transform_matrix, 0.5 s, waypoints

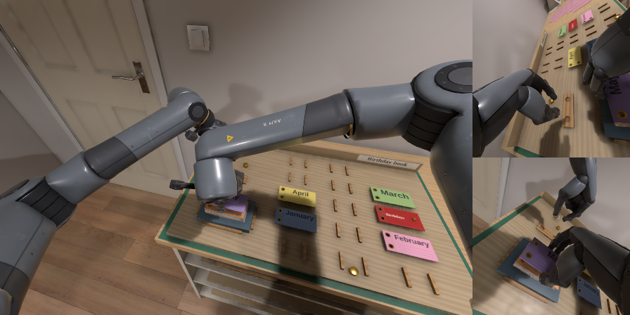R 466 41 87, -1 1 -100, 97 -23 -1, 53, tips 17 12 123, 27 82 125, 6 82 124, -13 42 56. L 602 43 122, 0 0 -100, -28 96 0, 7, tips 17 -29 123, 25 -63 125, 6 -44 75, -13 -40 67. Base. Camera 133 3 558, 73 2 -68, 3 -100 0
right matrix: 0.231 0.973 -0.010 0.466 0.973 -0.231 0.009 0.041 0.006 -0.012 -1.000 0.087; gripper: 0.053; thumb: 0.017 0.012 0.123; index: 0.027 0.082 0.125; middle: 0.006 0.082 0.124; ring: -0.013 0.042 0.056
left matrix: -0.961 -0.276 -0.002 0.602 -0.276 0.961 -0.002 0.043 0.003 -0.001 -1.000 0.122; gripper: 0.007; thumb: 0.017 -0.029 0.123; index: 0.025 -0.063 0.125; middle: 0.006 -0.044 0.075; ring: -0.013 -0.040 0.067
base: 0.000 0.000 0.000

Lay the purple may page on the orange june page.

right matrix: 0.231 0.973 -0.010 0.464 0.973 -0.231 0.009 0.041 0.006 -0.012 -1.000 0.071; gripper: 0.039; thumb: 0.018 0.022 0.123; index: 0.027 0.077 0.125; middle: 0.006 0.076 0.123
left matrix: -0.961 -0.276 -0.002 0.603 -0.276 0.961 -0.001 0.044 0.003 -0.001 -1.000 0.122; gripper: 0.008; middle: 0.006 -0.044 0.074; ring: -0.013 -0.040 0.066
base: 0.000 0.000 -0.001
